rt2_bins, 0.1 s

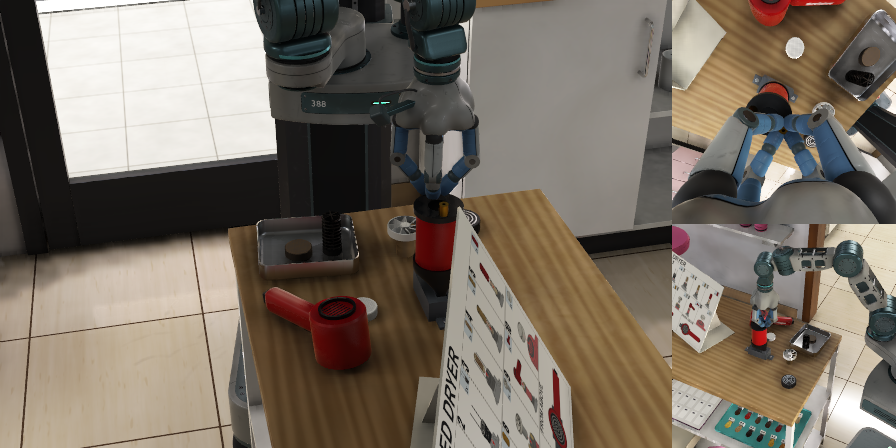R 612 155 184, 0 0 -100, -99 10 0, 6, tips 0 -13 156, 11 0 157, 0 12 157, -13 0 156. Base. Camera 1844 56 901, -84 -2 -53, -1 100 -3

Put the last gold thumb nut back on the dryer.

0 128 128 128 128 128 94 255 128 128 128 128 128 128 128 128 128 128 128 128 128 128 128
